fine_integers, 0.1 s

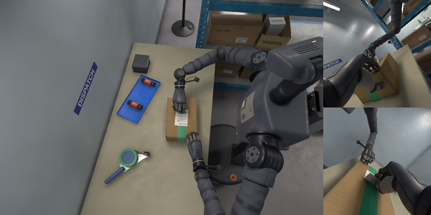R 419 -32 132, -11 52 -85, -17 83 53, 0, tips 15 44 122, 22 53 125, 2 52 124, -12 45 119, -27 51 110. L 312 111 94, 26 -66 -70, -25 66 -71, 46, tips 15 -17 124, 22 -78 126, 4 -79 126, -12 -78 121, -28 -80 109. Base. Camera 364 415 1164, 16 -39 -91, -97 -24 -7
41887,-3192,13244,2973,-29486,-8471,0,1512,4424,12213,2210,5344,12496,203,5247,12450,-1169,4547,11906,-2721,5053,10964,31211,11141,9360,-5091,27261,-11373,4624,1525,-1708,12445,2150,-7785,12581,431,-7878,12564,-1239,-7768,12133,-2797,-7958,10872,0,0,0

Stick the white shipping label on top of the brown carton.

41942,-3335,13067,2964,-29545,-8257,0,1612,5673,11713,2059,4194,11996,400,4496,12100,-1169,4549,11904,-2798,5135,10963,31211,11184,9210,-5120,27319,-11285,3088,1523,-1720,12446,2152,-7446,12518,432,-7279,12463,-1242,-7764,12136,-2795,-7960,10870,-1,0,1
